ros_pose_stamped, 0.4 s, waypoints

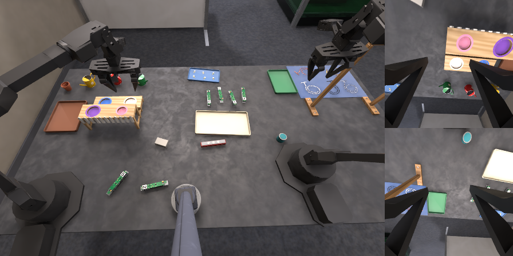R 298 -494 251, 4 1 -100, -7 100 1, 66. L 378 175 199, -1 2 -100, 6 100 2, 66. Camera -93 -9 653, 51 -7 -86, -13 -99 0
right_pose: {position: {x: 0.2982, y: -0.4936, z: 0.2505}, orientation: {x: -0.035, y: 0.999, z: 0.004, w: 0.019}}
right_gripper: {position: 0.0660}
left_pose: {position: {x: 0.3784, y: 0.1747, z: 0.1994}, orientation: {x: -0.028, y: -1.000, z: -0.011, w: 0.005}}
left_gripper: {position: 0.0660}

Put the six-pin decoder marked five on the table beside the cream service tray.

right_pose: {position: {x: 0.3912, y: -0.3992, z: 0.2117}, orientation: {x: -0.067, y: 0.996, z: 0.007, w: 0.058}}
left_pose: {position: {x: 0.3784, y: 0.1748, z: 0.1994}, orientation: {x: -0.028, y: -1.000, z: -0.011, w: 0.005}}
